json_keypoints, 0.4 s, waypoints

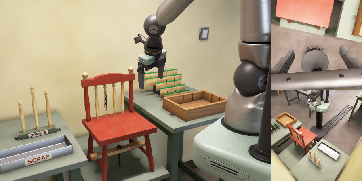R 401 62 314, 22 -19 -96, -6 -98 19, 102. Base. Camera -215 820 585, 65 -70 -30, -74 -68 -1
{"arm": {"points": [375.3, 85.2, 429.1, 404.8, 121.8, 303.0, 397.5, 2.1, 325.6]}, "base": [0.0, 0.0, 0.000]}

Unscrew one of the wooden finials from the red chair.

{"arm": {"points": [442.7, 46.0, 434.1, 484.1, 71.5, 311.6, 438.1, -26.5, 324.2]}, "base": [-0.2, 0.1, 0.000]}
